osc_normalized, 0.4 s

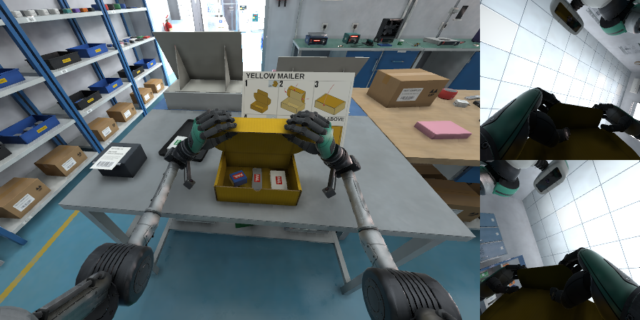R 556 -76 214, 32 93 17, -47 0 88, 31, tips 15 24 124, 21 70 126, 4 70 125, -13 71 122, -28 72 110. L 556 77 211, 33 -92 18, 48 0 -88, 33, tips 15 -23 125, 21 -71 126, 4 -71 125, -13 -71 121, -27 -73 109. Base. Head 6 35. Camera 145 9 475, 73 8 -67, 10 -99 -1

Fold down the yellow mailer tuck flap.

[0.023, -0.221, 0.062, 0.000, 0.348, -0.011, 0.35, 0.000, 0.000, 0.000, 0.000, 0.000, 0.000, 0.000, 0.000, 0.000, 0.000, 0.000, 0.000, 0.000, 0.000, 0.000, 0.019, 0.222, 0.065, 0.000, 0.346, -0.004, 0.38, 0.000, 0.000, 0.000, 0.007, 0.011, -0.001, 0.000, 0.000, 0.000, 0.000, 0.000, 0.000, 0.000, 0.000, 0.000, 0.000, 0.000, 0.000, 0.000, 0.000]
